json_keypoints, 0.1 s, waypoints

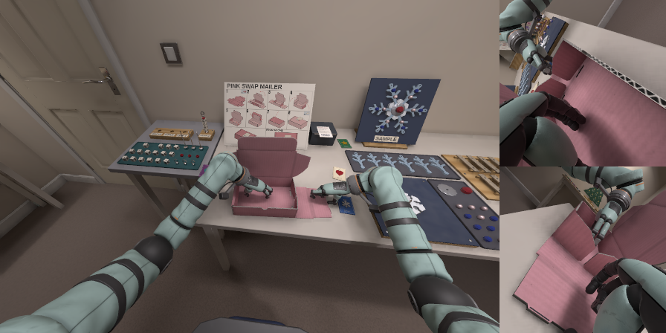R 545 -205 5, 4 25 -97, 13 96 25, 30, tips 13 10 91, 13 68 92, 5 36 62. L 543 28 15, 18 0 -98, -4 100 -1, 61, tips 11 -4 105, 16 -77 105, 3 -79 105. Base. Camera 175 7 535, 70 9 -70, 10 -99 -2
{"right": {"points": [540.1, -235.5, 121.5, 541.7, -229.2, -0.9, 548.4, -181.4, 11.8], "thumb": [12.8, 9.6, 90.8], "index": [13.0, 67.8, 91.5], "middle": [5.3, 36.4, 62.4]}, "left": {"points": [520.7, 28.1, 132.8, 541.1, 68.2, 14.3, 544.0, -13.0, 15.2], "thumb": [10.5, -4.1, 104.5], "index": [16.1, -77.4, 105.4], "middle": [3.2, -78.5, 105.4]}, "base": [0.0, 0.0, 0.000]}

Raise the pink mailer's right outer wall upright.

{"right": {"points": [542.1, -231.8, 119.4, 543.2, -223.7, -2.7, 549.7, -178.3, 9.6], "thumb": [13.1, 10.8, 90.6], "index": [13.1, 67.8, 91.6], "middle": [5.3, 36.4, 62.5]}, "left": {"points": [521.4, 30.1, 119.3, 542.4, 73.2, 1.4, 545.2, -11.8, 1.5], "thumb": [12.6, -0.7, 104.5], "index": [18.1, -77.9, 105.9], "middle": [3.2, -78.8, 105.4]}, "base": [0.1, 0.1, 0.000]}
